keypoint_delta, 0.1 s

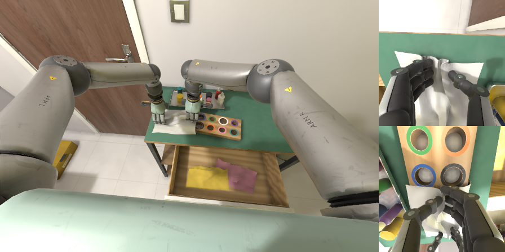R 20 631 478, 1 100 -1, -16 -1 -99, 1, tips 0 -7 143, 23 6 146, 0 12 147, -23 6 145. L -160 673 505, 1 100 -2, 14 2 99, 28, tips 0 22 143, 23 -26 146, 0 -24 146, -23 -24 146. Base. Head 5 56. Camera 1491, 0 83 56, 100 0 0

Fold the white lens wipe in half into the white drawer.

R500500500499500496501500505t500504498i500501500m500495499r500500500 L500500500499501493501501508t500496500i500506500m500504500r500504500 B500500500
